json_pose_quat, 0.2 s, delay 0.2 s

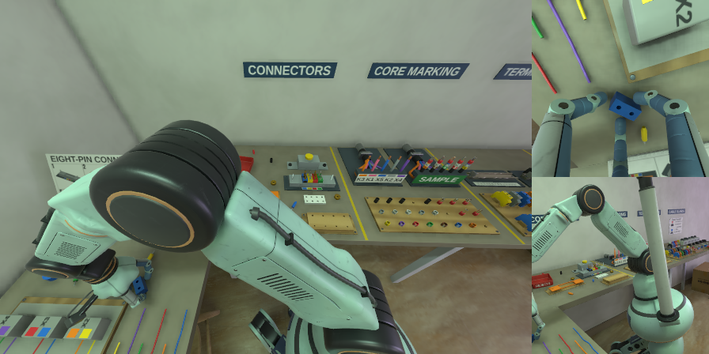R 391 318 26, 0 -1 -100, 100 -7 0, 44, tips 0 -30 147, 26 15 146, -25 15 147. Base. Head -45 45. Camera 39 153 609, 50 -50 -71, -70 -71 0
{"arm": {"position": [0.391, 0.318, 0.026], "rotation": [0.002, 0.732, 0.681, -0.004], "gripper": 0.044, "thumb": [0.000, -0.030, 0.147], "index": [0.026, 0.015, 0.146], "middle": [-0.025, 0.015, 0.147]}, "base": [0.000, 0.000, 0.000], "head": [-0.779, 0.788]}

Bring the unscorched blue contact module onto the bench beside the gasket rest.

{"arm": {"position": [0.392, 0.318, 0.019], "gripper": 0.042, "thumb": [0.000, -0.027, 0.147], "index": [0.024, 0.013, 0.146], "middle": [-0.023, 0.014, 0.147]}}
